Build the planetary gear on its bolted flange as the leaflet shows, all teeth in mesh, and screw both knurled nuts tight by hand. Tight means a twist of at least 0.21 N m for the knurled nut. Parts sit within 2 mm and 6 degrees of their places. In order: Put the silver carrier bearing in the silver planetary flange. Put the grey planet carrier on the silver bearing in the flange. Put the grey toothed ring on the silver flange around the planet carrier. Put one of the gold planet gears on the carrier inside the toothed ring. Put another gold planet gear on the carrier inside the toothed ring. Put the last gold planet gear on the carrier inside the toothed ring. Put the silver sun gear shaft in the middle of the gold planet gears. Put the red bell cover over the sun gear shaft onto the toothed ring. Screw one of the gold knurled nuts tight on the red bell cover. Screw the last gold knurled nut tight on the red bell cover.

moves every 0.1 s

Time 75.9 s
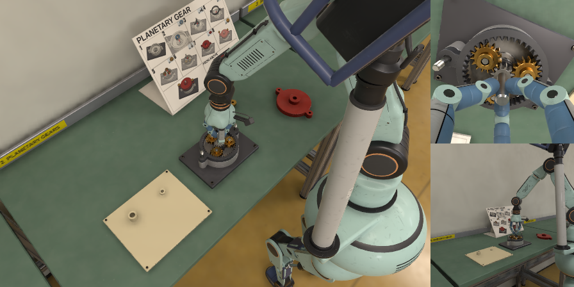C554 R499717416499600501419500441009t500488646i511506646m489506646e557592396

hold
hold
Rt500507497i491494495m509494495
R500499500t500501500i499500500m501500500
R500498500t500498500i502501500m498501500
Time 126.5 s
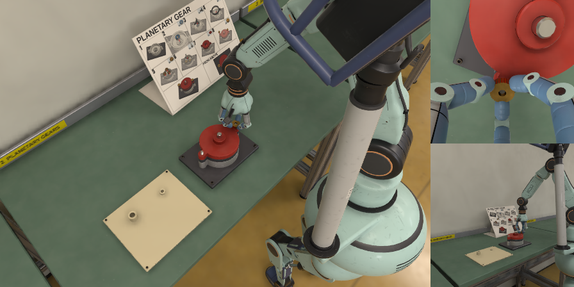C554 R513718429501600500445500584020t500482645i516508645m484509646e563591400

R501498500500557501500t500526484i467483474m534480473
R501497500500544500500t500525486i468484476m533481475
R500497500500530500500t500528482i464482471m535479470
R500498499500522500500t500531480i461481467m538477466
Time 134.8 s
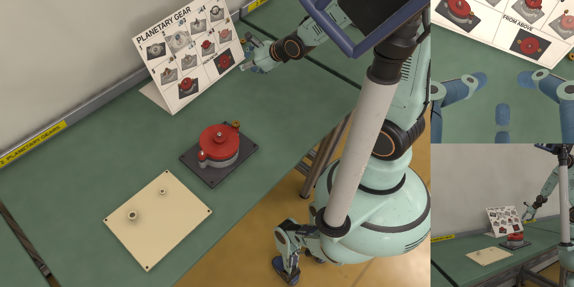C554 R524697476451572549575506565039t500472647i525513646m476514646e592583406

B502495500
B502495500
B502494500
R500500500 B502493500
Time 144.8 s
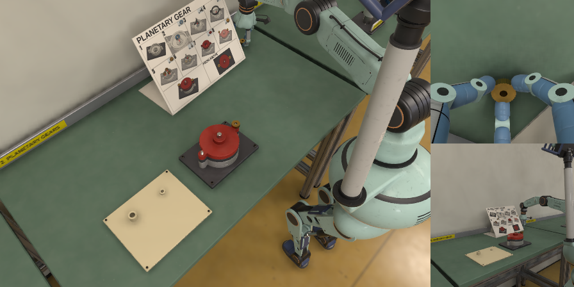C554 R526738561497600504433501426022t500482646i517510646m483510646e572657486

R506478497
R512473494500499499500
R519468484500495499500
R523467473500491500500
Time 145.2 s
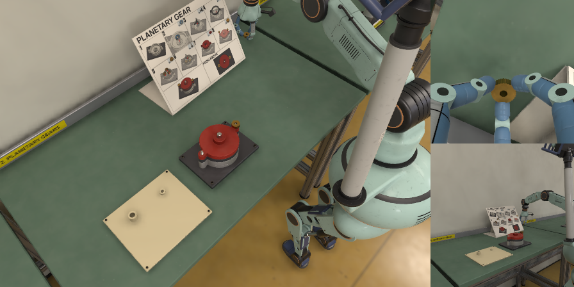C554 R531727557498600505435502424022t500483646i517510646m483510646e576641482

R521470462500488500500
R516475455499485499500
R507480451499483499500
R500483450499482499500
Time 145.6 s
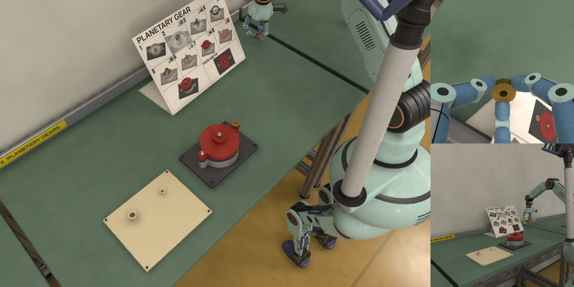C554 R538716539497600505452502412022t500483646i517510646m483510646e582616470

R495486448499481498500
R492488447499480498500
R488490448499479499500
R485491449499478499500
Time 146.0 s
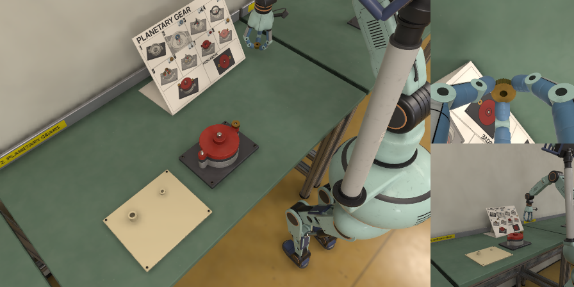C554 R535710516497600504480503402022t500483646i517510646m483510646e584603456

R484492450500477499500i483488489
R483493450500477499500
R481494449499477499500
R480494450499476499500
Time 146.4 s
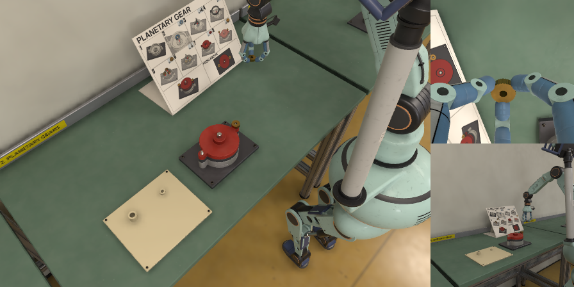C554 R528707494498600503515504401022t500482646i517510646m483510646e584596445

R479495451499476500500
R478495451499476500500
R478496451499477499500
R478497451499477499500
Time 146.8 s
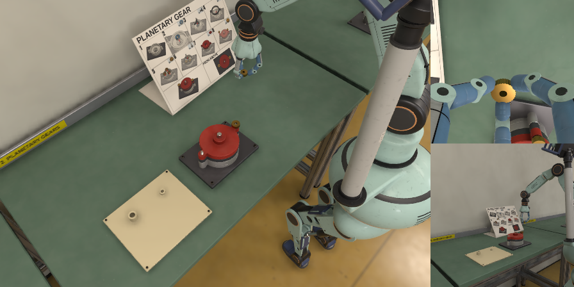C554 R519705473498600502548503413022t500482646i517509646m483510646e583593437

R477497451499477499500
R476496452499477500500
R476497453499477500500i482490490m517488490
R476498452499478500500
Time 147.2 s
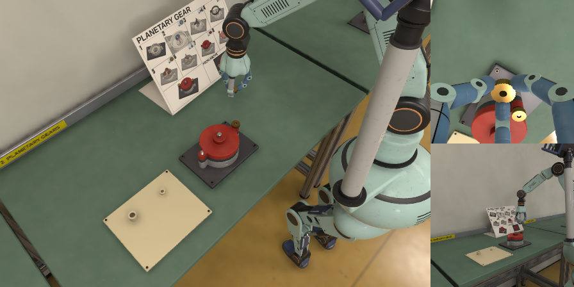C554 R509704452498600501575502434022t500482646i517510646m483510646e580593430

R476499452500479499500
R476499452500479499500
R476499452499480500500
R476501451499481500500
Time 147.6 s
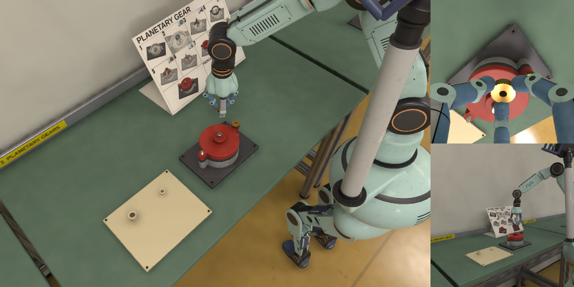C554 R499704430500600501592501461022t500482646i516511646m483509646e573595423

R476502452499483500500i484488490
R476503453499484500500
R478506456499486500500
R481509461499489500500
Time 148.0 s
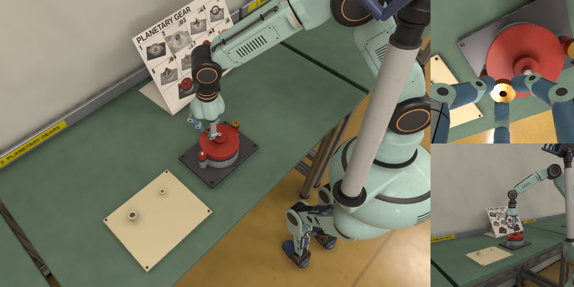C554 R490705410500600501599500484022t500482646i517510646m483509646e565600415

R487514473500493500500
R493517486500496501500
R497511495
hold
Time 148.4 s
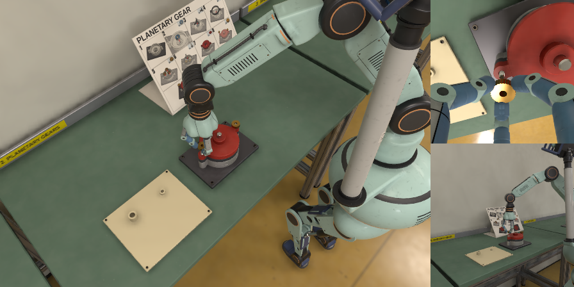C554 R486711402500600501600500492022t500482646i517510646m483509646e560604411

hold
hold
R499507501
R498512502500500499500
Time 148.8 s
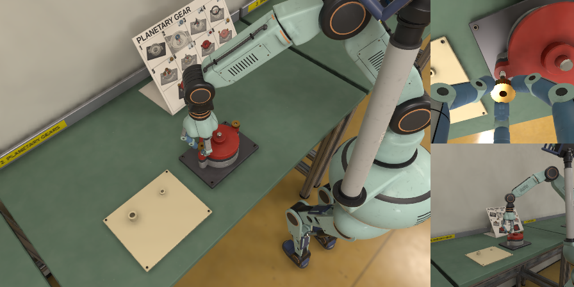C554 R486712402500600501600501492022t500482646i517510646m483509646e560604411

R499512502
R499508501i484487490m518490490
R500506500
R500505500
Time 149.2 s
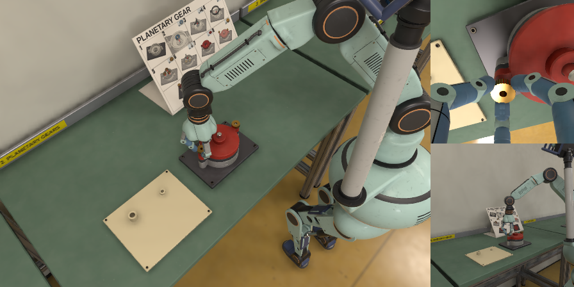C554 R485716403501600501600500492022t500482646i517509646m483510646e557606411

R500505500
R500504500
hold
Rt500514494i482490490m517488490
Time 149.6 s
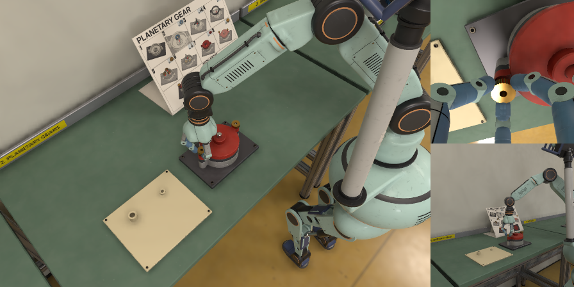C554 R485717402500600500600500492022t500482646i518509646m484511646e557607411

hold
hold
R500501501500525500500
R500501501500550500500
R501501501500560500500t500514493m516487490
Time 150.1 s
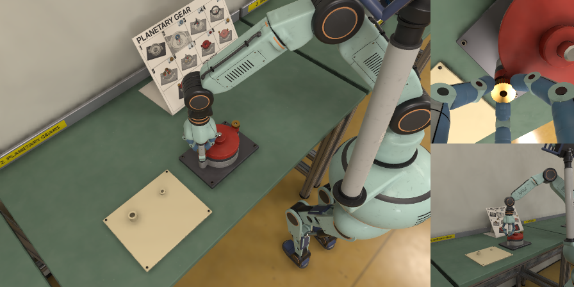C554 R485717403500600500585500448022t500482646i518509646m484511646e557606412

R501501500500561500500
R501501500500561500500
R501501500500560500500
R501501500500560500500
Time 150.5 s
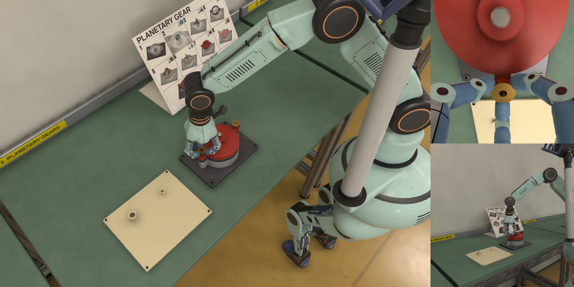C554 R485717403500600500512500401022t500482646i518509646m483510646e557606412

R501501500500560500500
R500501500500560500500
R500501500500561500500i481491489
R500501500500560500500
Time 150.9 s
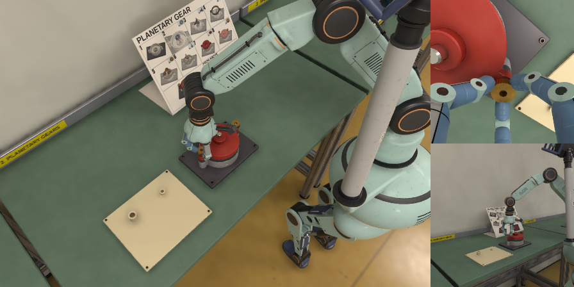C554 R486717403500600501430501429022t500482646i518509646m483510646e557606411

R500501500499560500500
R500501500499560500500
R500501500500560500500i481492490m515487491
R499501500500561500500
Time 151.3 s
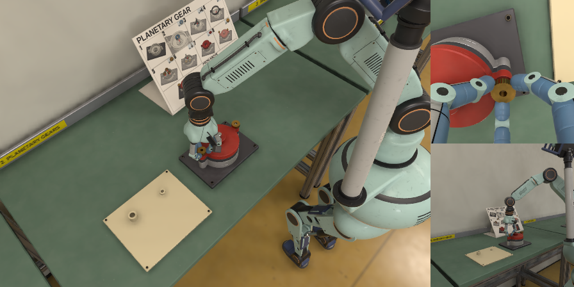C554 R486717402501600501401500510022t500482646i517509646m483509646e557606411

R499501500500560501500
R499501501500560501500
R500501501500560500500
R500501501500560500500
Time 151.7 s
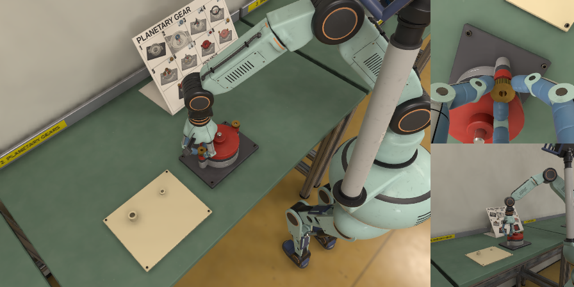C554 R486718402501600501446500584022t500482646i517510646m483508646e557607411

R500501501500559501500i483489490m516490491
R500501501500559501500
R500501501500560500500
R500501501500561500500
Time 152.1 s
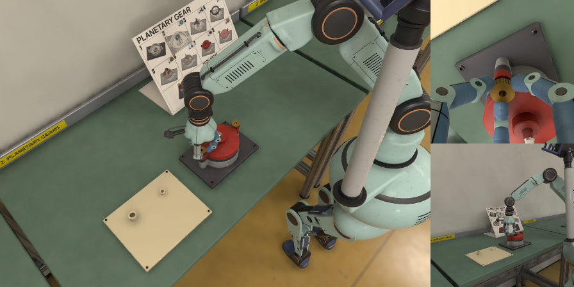C554 R486718402501600500532500595022t500482646i517509646m483509646e557607411

R500501501501561500500
R501501501501560500500
R501501501500556501500
R501500501500535501500
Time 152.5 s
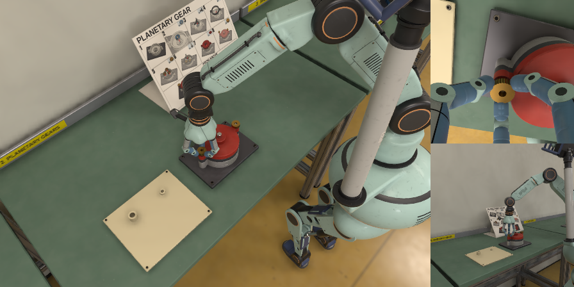C554 R486718402500600500591500541022t500481646i517509646m483508646e557606412

R501500501500513500500
hold
hold
Rt500508497i491495496m509495496
R500501501501495499500t500501500i499500500m501500500
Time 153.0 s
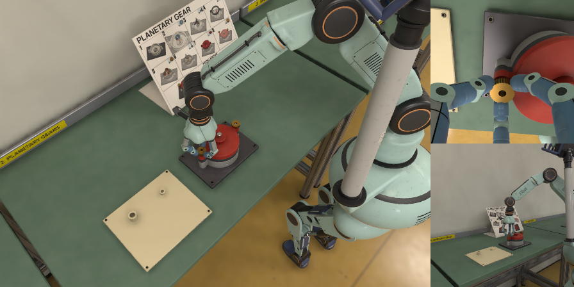C554 R486718402500600500593500536022t500481646i517509646m483508646e557606412

R500501501501474499500t500498500i502501500m498501500
R501501500500452500500t500496500i504502500m497502500
R501500500500441500500
R500499500500440500500
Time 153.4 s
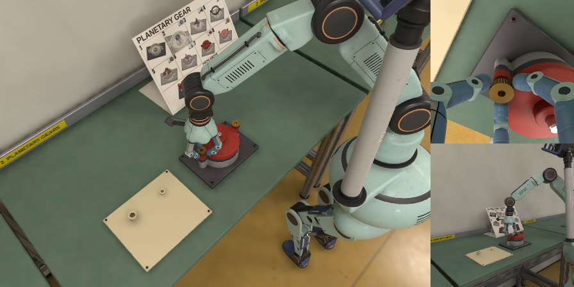C554 R486718403500600501557499582030t500477647i520511646m479510646e557606411

R499500500500441499500t500498500m499501500
R500500500500440499500i501501500m499501500
R500500500500440500500m499502500
R500500500500440500500t500499500
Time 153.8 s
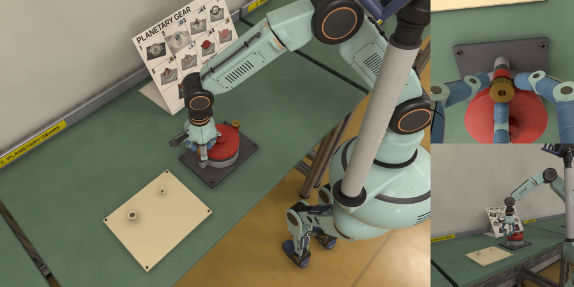C554 R486718403500600501472499596033t500475647i521512646m478511646e557606411

R500500500500440499500
R500500500500439499500
R500500500499440500500
R500499500499440500500
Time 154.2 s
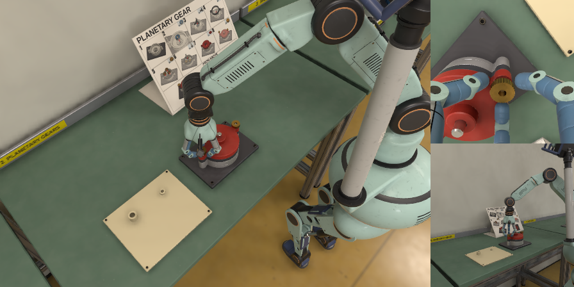C554 R486718403500600501408500538034t500475647i522512646m478512646e557606411

R500499500500440499500
R500500500500441499500
R500500500500439500500
R500500500500440500500
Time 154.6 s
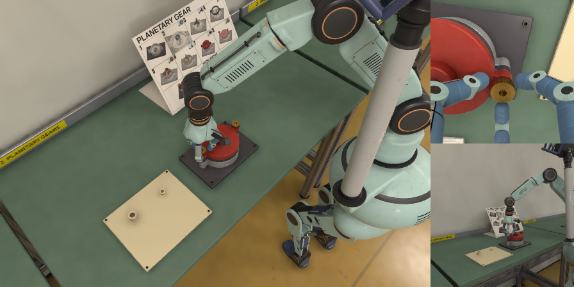C554 R486718403500600501413501451034t500475647i522512646m478512646e557606412

R500500500500440500500
R500500500500440500500
R500500500500440500500
R500500500500440499500
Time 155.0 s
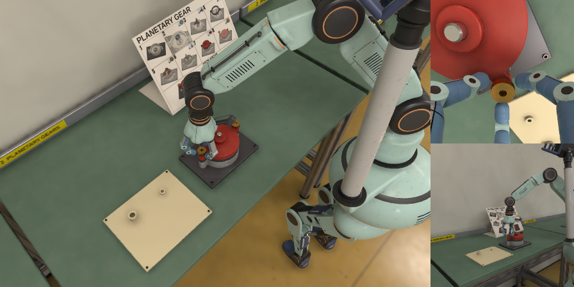C554 R486717403500600500483500401034t500475647i522512646m478512646e557606412

R500500500500440499500
R500500500500440500500
R500500500500440500500
R500499500500440500500
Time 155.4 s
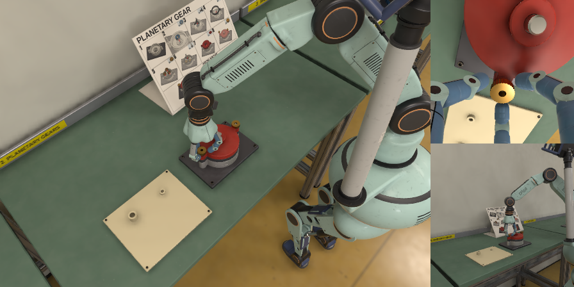C554 R486717403501600500567500425034t500475647i522512646m478512646e557606412

R500500500500440500500
R500500500500444500500
R500500500500464500500
R500500500500488500500
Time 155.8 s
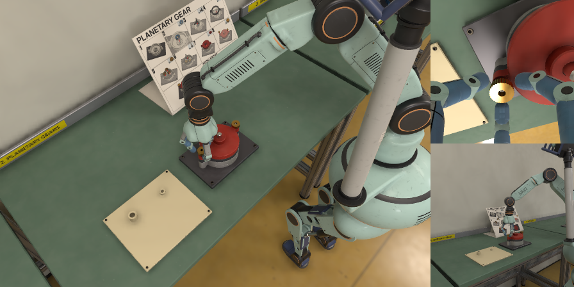C554 R486717403500600501600500491034t500475647i522512646m478512646e557606411

R500500500500498500500
hold
hold
Rt500506500i496498501m503498501
hold
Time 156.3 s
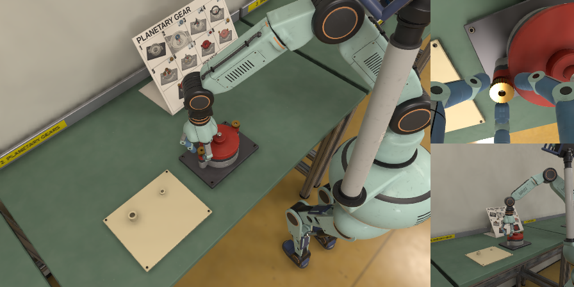C554 R486717403500600501600500493030t500478647i520512647m479512647e557606411

Rt500506500i496497500m504498500
Ri495497500m505497500
Rt500500499i495497500m505497500
Rt500504498i496498498m504498498
Rt500510496i491495494m509495495
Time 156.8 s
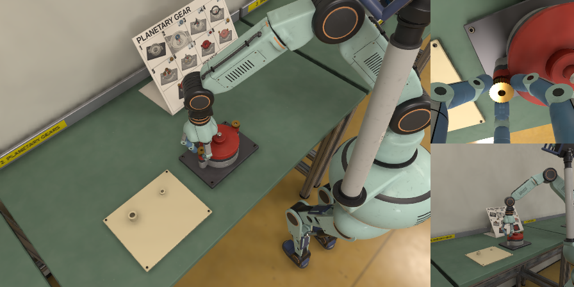C554 R486717403500600501600500492024t500480647i517509647m482510647e557606411

Rt500515494i485492491m515492491
R500500500500504500500t500515494i484491491m516491491
R501499500500525500500i484490491m516490491
R501499500500547500500
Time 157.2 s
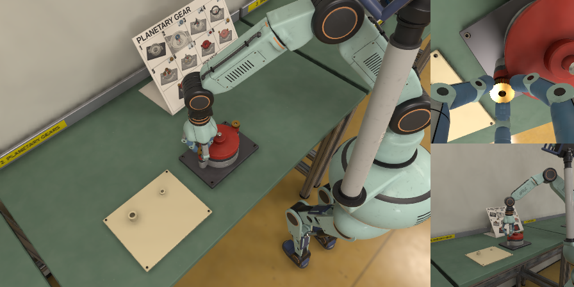C554 R486717403500600501595500467022t500481647i516509646m483511646e557606412

R501500500500558500500
R500500500500560500500
R500499500500560500500
R500499500500559500500
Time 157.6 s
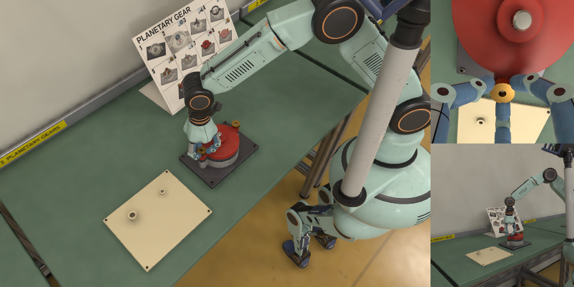C554 R486718403500600500534500406022t500482647i516509646m483511646e557606412

R500500500500560500500
R500499500501560501500
R500499500501561500500i483492491m515488491
R500500500500560500500
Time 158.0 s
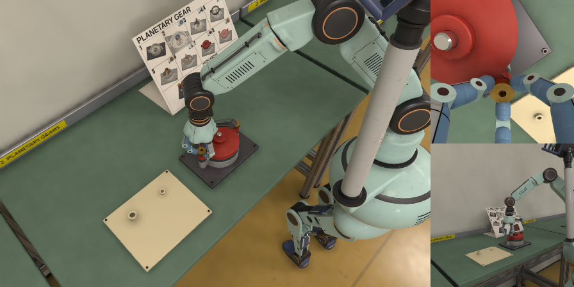C554 R486718403501600501448501415022t500482647i516509646m483511646e557606411

R500500500500560501500
R500499501500560501500
R499499501500561501500
R499500501500560500500
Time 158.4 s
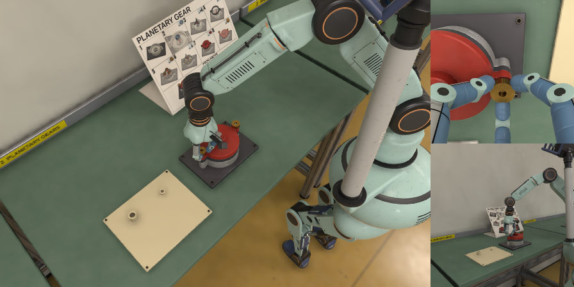C554 R486718402500600501401501488022t500482647i516509646m483510646e557606411

R500500501500560500500
R500499501500560501500
R500499501500561501500
R500500501500559501500
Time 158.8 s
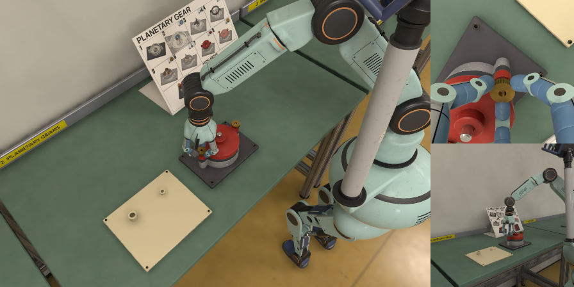C554 R486718402501600501428500570022t500482647i516509646m483510646e557606411

R500500501500560500500
R500499501500560500500
R501500501500560500500m514488491
R501500501501560501500
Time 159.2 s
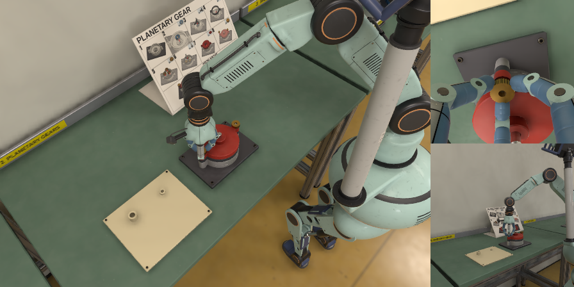C554 R485718402501600500509500600022t500481647i516509646m483510646e557607411

R501499501501560500500
R501499501500560500500
R501500501500560500500
R501500501500556500500
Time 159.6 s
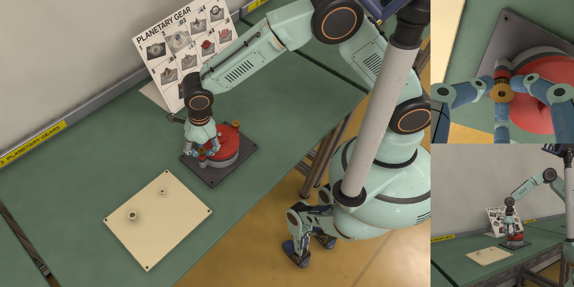C554 R485718403500600500583500555022t500481647i516509646m482510646e557607412

R501499500500535500500
R501499500501513500500
hold
hold
Rt500511495i488493494m512491494
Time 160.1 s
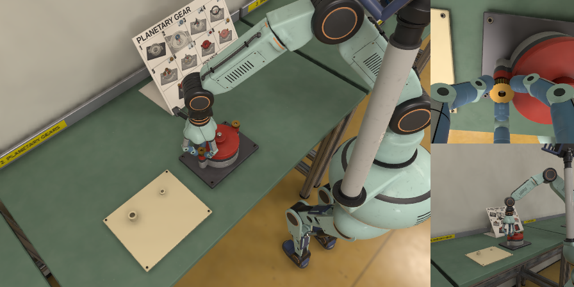C554 R485718403500600501593499536022t500481647i516509646m482510646e557606411

R501499500500495500500t500504498i496498498m504497498
R501499500500474500500t500499500i501501500m499501500
R501500500500452499500t500497500i503502500m497502500
R500500500500442499500t500496500i504502500m496503500
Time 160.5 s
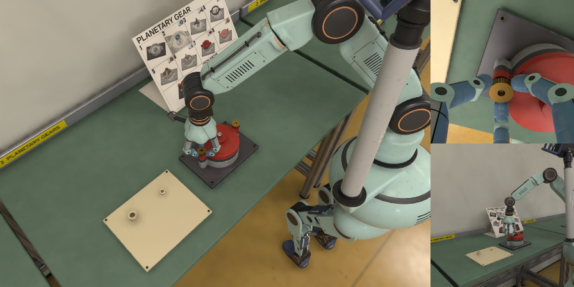C554 R486718403500600501574499567027t500478647i517511647m481510647e557606411

R500500500500440499500t500495499i505502500m496503500
R500500500500440500500m499502500
R500500500499440500500t500499500
R500500500499440499500
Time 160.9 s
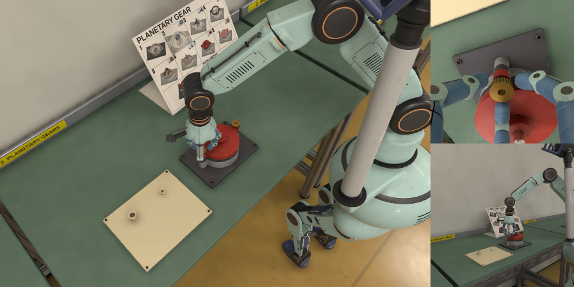C554 R486718403500600501493499600035t500474647i522513647m478513647e557606411

R500500500500440499500
R500500500500440500500
R500500500500439500500
R500500500500440500500
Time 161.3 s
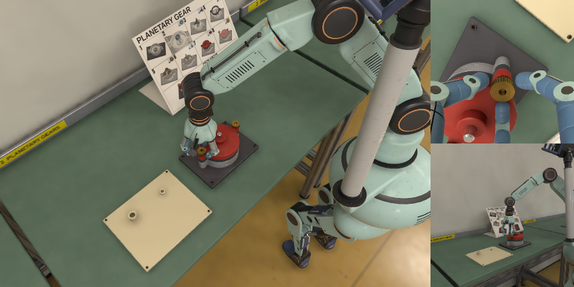C554 R486718403500600501418500557035t500475647i522513647m478513647e557606411

R500500500500440499500
R500500500500441499500
R500500500500440500500
R500500500500440500500
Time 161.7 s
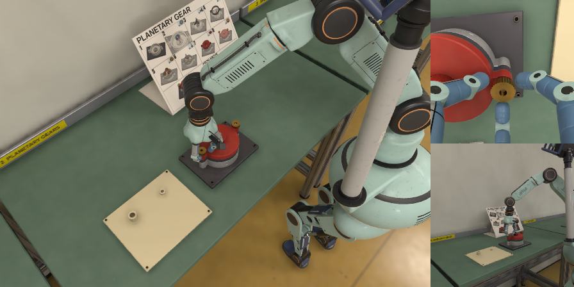C554 R486718403500600501404500471035t500475647i522513647m478513647e557606411

R500500500500440499500
R500500500500440499500
R500500500500440500500
R500500500500440500500
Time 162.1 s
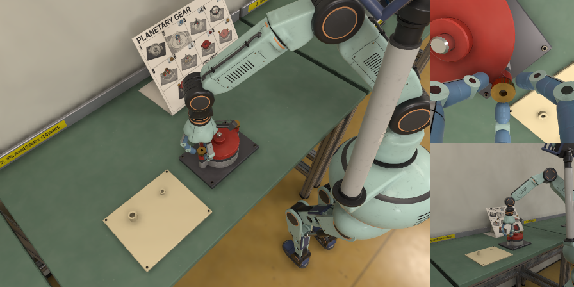C554 R486718403500600501463501407035t500475647i522513647m478513647e557606412

R500500500500441499500
R500500500500440499500
R500500500500440500500
R500500500500440500500
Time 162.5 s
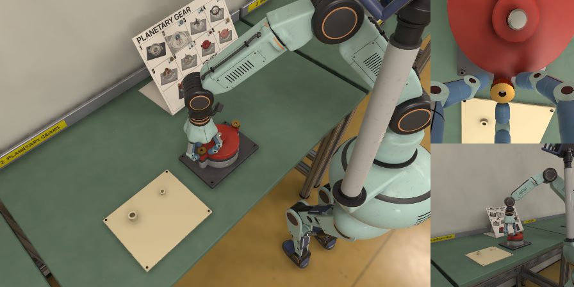C554 R486718403500600501550500413035t500475647i522513647m478513647e557606412

R500500500500440500500
R500500500500440500500
R500500500500444500500
R500500500500465500500
